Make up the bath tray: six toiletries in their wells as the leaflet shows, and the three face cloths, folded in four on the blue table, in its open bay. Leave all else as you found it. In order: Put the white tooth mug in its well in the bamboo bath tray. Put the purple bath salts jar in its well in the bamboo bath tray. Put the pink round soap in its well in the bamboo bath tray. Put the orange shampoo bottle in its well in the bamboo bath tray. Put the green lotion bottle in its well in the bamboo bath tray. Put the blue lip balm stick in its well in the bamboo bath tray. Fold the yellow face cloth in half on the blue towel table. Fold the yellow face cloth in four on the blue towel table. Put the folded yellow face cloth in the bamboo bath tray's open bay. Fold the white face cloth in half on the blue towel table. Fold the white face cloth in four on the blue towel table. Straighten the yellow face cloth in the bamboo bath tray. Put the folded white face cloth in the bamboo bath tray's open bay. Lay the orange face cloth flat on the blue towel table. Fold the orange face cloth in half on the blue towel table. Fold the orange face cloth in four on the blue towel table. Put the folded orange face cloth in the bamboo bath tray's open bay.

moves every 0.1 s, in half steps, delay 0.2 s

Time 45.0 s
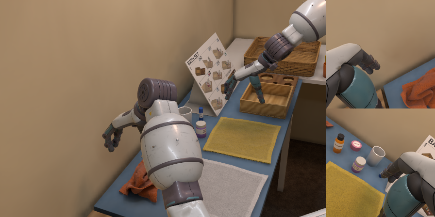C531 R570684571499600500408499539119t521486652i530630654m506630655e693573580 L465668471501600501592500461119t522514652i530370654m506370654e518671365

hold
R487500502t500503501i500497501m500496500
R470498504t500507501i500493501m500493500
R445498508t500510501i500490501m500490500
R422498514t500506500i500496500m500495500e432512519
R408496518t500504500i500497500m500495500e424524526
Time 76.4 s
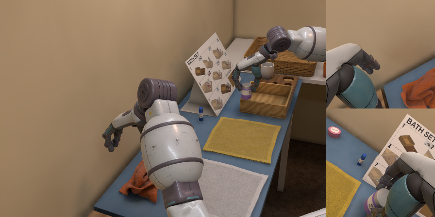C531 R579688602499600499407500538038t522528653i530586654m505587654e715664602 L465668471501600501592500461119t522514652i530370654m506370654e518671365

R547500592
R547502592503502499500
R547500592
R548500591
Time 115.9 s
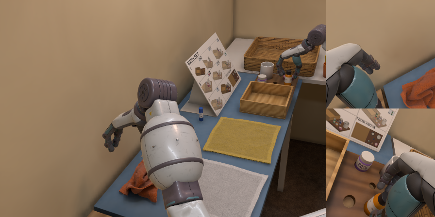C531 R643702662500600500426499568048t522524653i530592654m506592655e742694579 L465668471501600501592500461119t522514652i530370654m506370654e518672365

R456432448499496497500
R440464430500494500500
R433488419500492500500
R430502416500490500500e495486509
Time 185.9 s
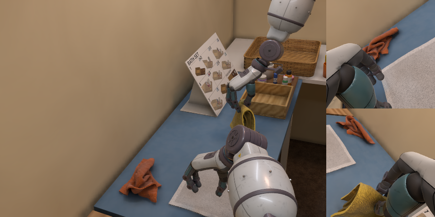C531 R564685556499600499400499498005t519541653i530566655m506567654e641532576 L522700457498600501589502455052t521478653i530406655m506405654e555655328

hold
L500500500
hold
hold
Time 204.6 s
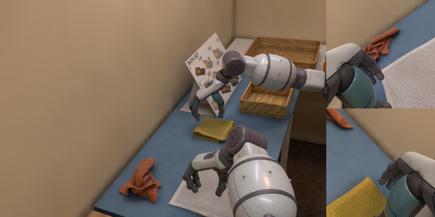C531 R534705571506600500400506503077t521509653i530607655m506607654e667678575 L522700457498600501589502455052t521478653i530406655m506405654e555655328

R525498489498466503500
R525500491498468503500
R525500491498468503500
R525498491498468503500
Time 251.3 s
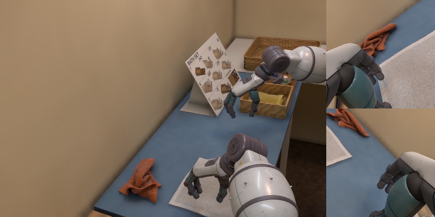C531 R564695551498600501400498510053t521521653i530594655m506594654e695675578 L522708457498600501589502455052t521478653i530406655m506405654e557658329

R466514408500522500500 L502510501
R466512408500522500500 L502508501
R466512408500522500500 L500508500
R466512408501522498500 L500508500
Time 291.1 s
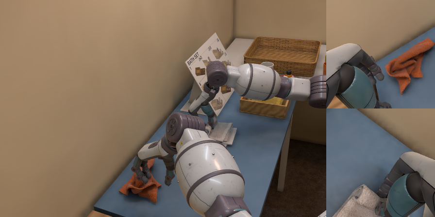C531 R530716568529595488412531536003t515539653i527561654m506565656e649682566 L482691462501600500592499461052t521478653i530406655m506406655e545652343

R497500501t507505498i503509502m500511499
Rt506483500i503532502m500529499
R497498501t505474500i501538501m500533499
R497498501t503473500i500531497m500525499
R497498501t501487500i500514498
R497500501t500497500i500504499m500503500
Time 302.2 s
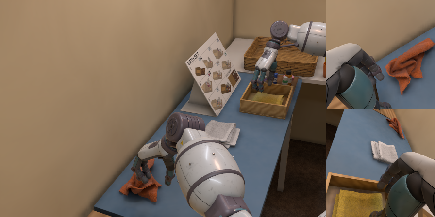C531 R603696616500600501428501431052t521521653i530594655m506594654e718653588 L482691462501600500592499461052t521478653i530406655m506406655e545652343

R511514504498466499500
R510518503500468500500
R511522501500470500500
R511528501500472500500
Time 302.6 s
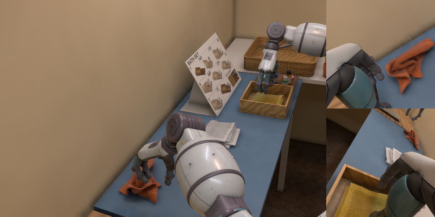C531 R606699617500600500446500416052t521521653i530594655m506594654e714653589 L482691462501600500592499461052t521478653i530406655m506406655e545652343

R508544502500482500500
R503558502
R502556501
R500542500
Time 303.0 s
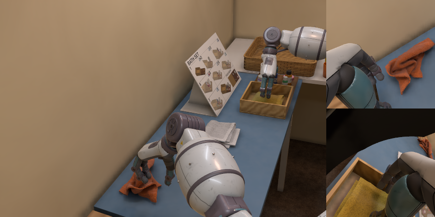C531 R607706617499600500458500409052t521521653i530594655m506594654e711654589 L482691462501600500592499461052t521478653i530406655m506406655e545652343

R500522500
hold
hold
hold
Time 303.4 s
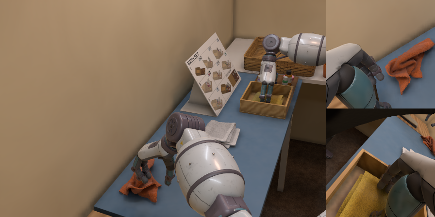C531 R608713617500600500458500409052t521521653i530594655m506594654e710658588 L482691462501600500592499461052t521478653i530406655m506406655e545652343

hold
R500502500
R500504500
R500508500
R500508500
R500508500
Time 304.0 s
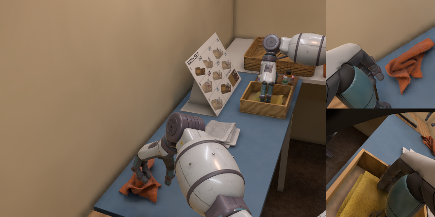C531 R608713617500600500458500409052t521521653i530594655m506594654e710658587 L482691462501600500592499461052t521478653i530406655m506406655e545652343

R500506500
R500506500
R500506500
R500508500
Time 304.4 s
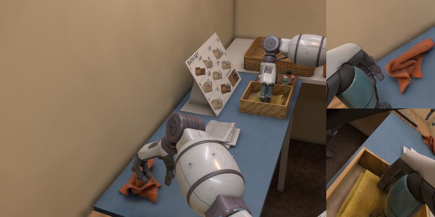C531 R608715617500600500458500409052t521521653i530594655m506594654e710658587 L482691462501600500592499461052t521478653i530406655m506406655e545652343

R500508500t500501500
Ri500501499
R500504500
hold
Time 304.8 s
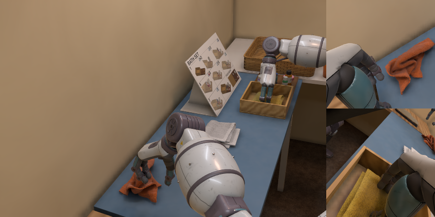C531 R608716617500600500458500409052t521522653i530594654m506594654e710659587 L482691462501600500592499461052t521478653i530406655m506406655e545652343

R500506500
hold
Rt500500501i500500501
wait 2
Rt500499500
hold
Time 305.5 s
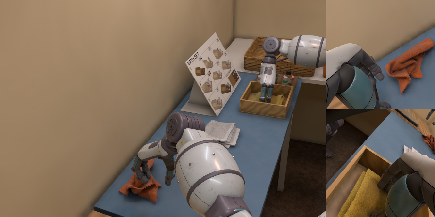C531 R608716617500600501458500409052t521522654i530594655m506594654e710659587 L482691462501600500592499461052t521478653i530406655m506406655e545652343

R500506500
R500508500501500498500
R500508500502500497500i501501500
R500506500504500497500
R500508500504498497500
R500508500504498497500
R500508500504500497500t500499499
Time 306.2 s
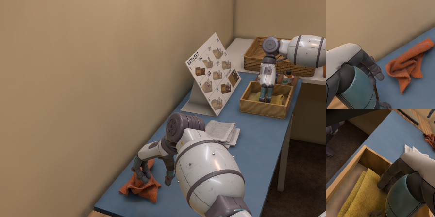C531 R608716617501600502458503409052t521522654i530594655m506594654e710658587 L482691462501600500592499461052t521478653i530406655m506406655e545652343

hold
R502508501501500498500
hold
hold
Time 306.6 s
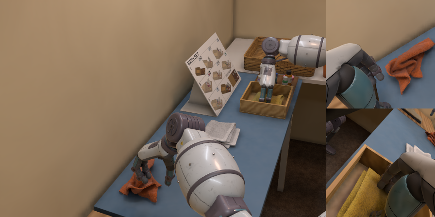C531 R607716617502600504458505409052t522521653i530594655m506594654e710658587 L482691462501600500592499461052t521478653i530406655m506406655e545652343

Ri499500500m500501501
Rt499500501
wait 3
Rt500501500i501498500m500498500
Rt500505500i500495500m500495500
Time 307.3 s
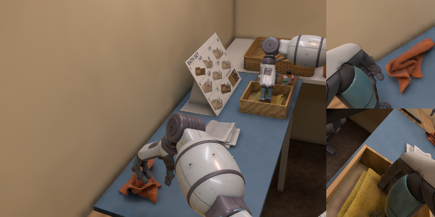C531 R608716617502600504458505409052t521522653i530594655m506594655e710658587 L482691462501600500592499461052t521478653i530406655m506406655e545652343

Rm500495500
Rt500505500i500495500m500495500
Rt500505500i500495500m500495500
Rt500505500i500495500m500495500
Rt500505500i500494500m500495500
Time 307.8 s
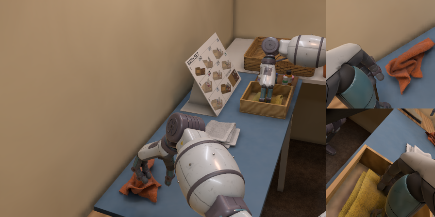C531 R608716617502600504458505409044t521525654i530590655m506589655e710658587 L482691462501600500592499461052t521478653i530406655m506406655e545652343

Rt500506500i500494500m500495500
Rt500506500i500494500m500495500
Rt500506500i500494500m500495500
Rt500507500i500494500m500495500
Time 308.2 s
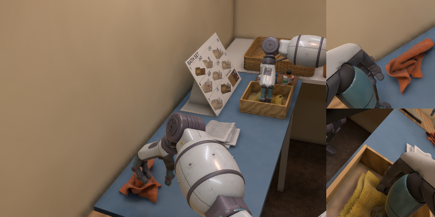C531 R608716617502600504458505409032t521530654i529583655m506583654e710658587 L482691462501600500592499461052t521478653i530406655m506406655e545652343

Rt500507499i500493499m500495500
Rt501508499i500493499m500495500
Rt501503499i500493500m500495500
Rm500494500
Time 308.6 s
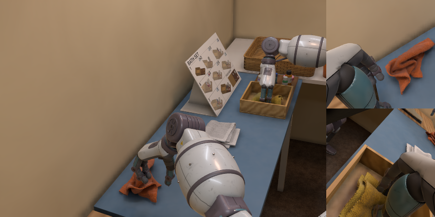C531 R608716617502600504458505409023t521534654i529577655m506578655e710658587 L482691462501600500592499461052t521478653i530406655m506406655e545652343

Ri500493499m500494499
R501510503i500491499m500494499
Rm500494499
R501508503i500498499m500494500
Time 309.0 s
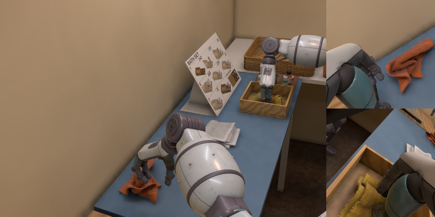C531 R607716617502600504458505409020t521533654i530573655m506574655e710658587 L482691462501600500592499461052t521478653i530406655m506406655e545652343

hold
Ri500497499m500499499
Rt501513497i500490497m501497498
Rt502521495i500484495m501494497
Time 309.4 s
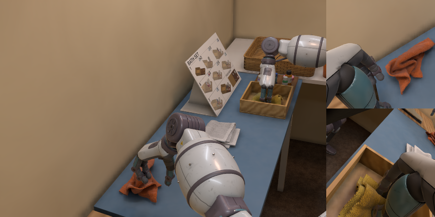C531 R607716617502600504458505409018t521532654i530571655m505570655e709658587 L482691462501600500592499461052t521478653i530406655m506406655e545652343

Rt502527492i499481493m501492496
Rt502526492
R502508501m500493497
hold
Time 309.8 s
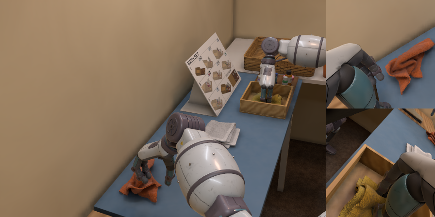C531 R608717617502600504458505409011t521536653i529567655m506568653e709658587 L482691462501600500592499461052t521478653i530406655m506406655e545652343

Rt503525492i500483493
Rt503526492m500493497
hold
Rm501492497
hold
R502510501
hold
R502508501m500493497
hold
Ri500482493
hold
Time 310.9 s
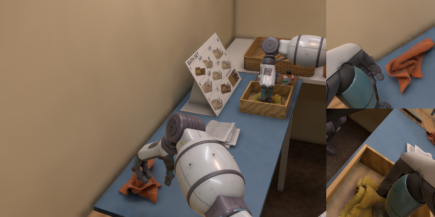C531 R608717617502600505458505409011t521536653i528566655m506567654e710658587 L482691462501600500592499461052t521478653i530406655m506406655e545652343

Rt503527492
hold
Rm500492497
hold
Ri501482493
Rt503528492
hold
Ri499482493m501492497
Ri499481493
Rt502529491
Rm501491496
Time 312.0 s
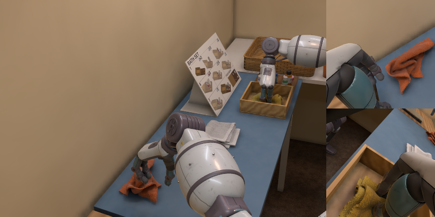C531 R608716617502600505458505409010t521536654i531565655m505566654e710658587 L482691462501600500592499461052t521478653i530406655m506406655e545652343

R502510501
hold
Rt502530490
R501500503
R502498501
R503492504
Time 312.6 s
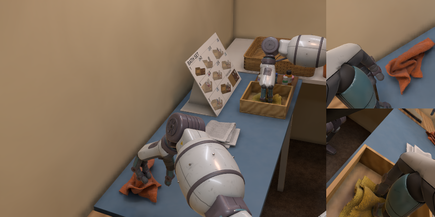C531 R607716617502600505458505409009t522535654i533563655m506566654e710658587 L482691462501600500592499461052t521478653i530406655m506406655e545652343

R504482505
R503470506497500501500
R503468506
R504470509497500501500
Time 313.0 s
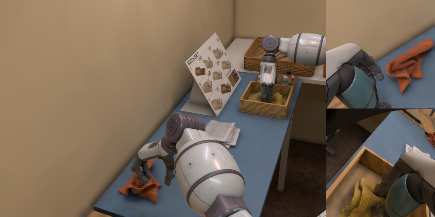C531 R608713618502600504458505409009t522536654i534564655m506566655e710656588 L482691462501600500592499461052t521478653i530406655m506406655e545652343

R506472515497500501500
R507472520496500503500
R506474522
R507476520497498501500
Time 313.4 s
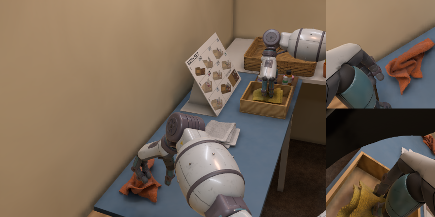C531 R609707620501600502458503409009t522536654i534564655m506566655e710655589 L482691462501600500592499461052t521478653i530406655m506406655e545652343

R506482515
R502488508
hold
hold
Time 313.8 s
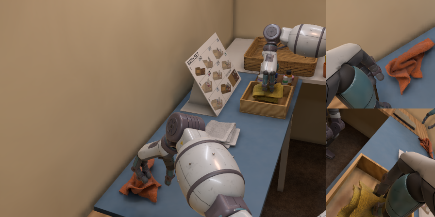C531 R610703624501600501458501409009t522536654i534564655m506566655e709652591 L482691462501600500592499461052t521478653i530406655m506406655e545652343

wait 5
R502504501
R502508501499500502500
R500514500
R500516500
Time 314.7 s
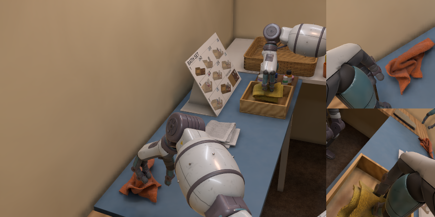C531 R610703624501600501458501409009t522536654i534564655m506566655e709652591 L482691462501600500592499461052t521478653i530406655m506406655e545652343

R500518500
R500518500500500500500t502530491
R498518499
R497516496m500491496
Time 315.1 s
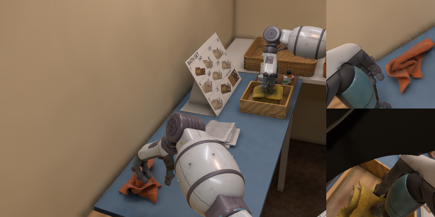C531 R610707624500600500458500409008t522536654i534564655m506566655e709654590 L482691462501600500592499461052t521478653i530406655m506406655e545652343

R497514494i495481492
R496514491t502530490m501490496
R495514488
R495514488
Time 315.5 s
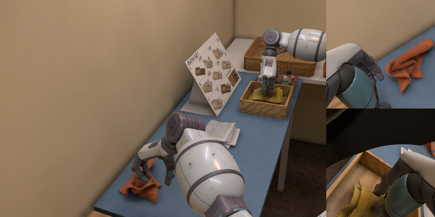C531 R609710623500600500458500409008t522536654i535564655m505565655e709656589 L482691462501600500592499461052t521478653i530406655m506406655e545652343

R495512488t502531490
R495512488
R496510491m500490495
R497508494
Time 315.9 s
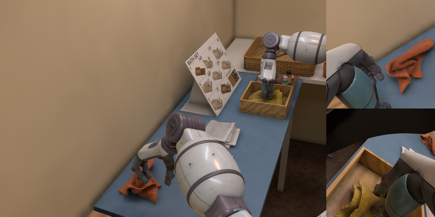C531 R608712620500600500458500409008t523536654i535564655m506565655e709657588 L482691462501600500592499461052t521478653i530406655m506406655e545652343

hold
hold
hold
Rt501527492i494485494m501494497
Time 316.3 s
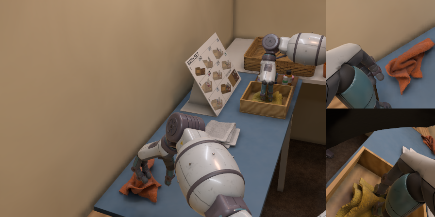C531 R608713619500600500458500409007t523536654i535564655m505564655e709658588 L482691462501600500592499461052t521478653i530406655m506406655e545652343

Rt500510497i496501499m501509500
Rt499490499i498522500m501524501
Rt500483499i499526500m501529501
R500500500500502500500t501481499i498524498m500522498
Rt500489499i498516498m500511498
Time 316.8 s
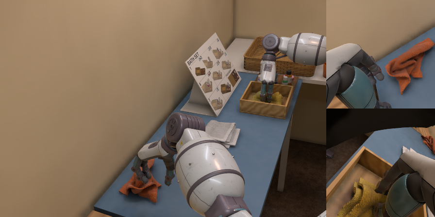C531 R608713619500600500458500409035t521529653i531582656m506586656e709658588 L482691462501600500592499461052t521478653i530406655m506406655e545652343

Rt500497500i499507499m500503499
Ri500502500
hold
hold
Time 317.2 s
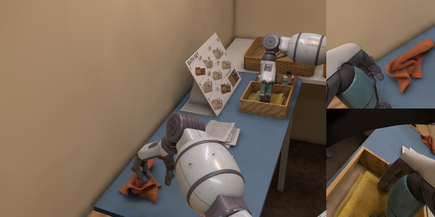C531 R608713619500600500457500410057t521519653i530596654m506597654e709658588 L482691462501600500592499461052t521478653i530406655m506406655e545652343

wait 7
R500496500
R500494500
R500492500
R501494498
R500494500
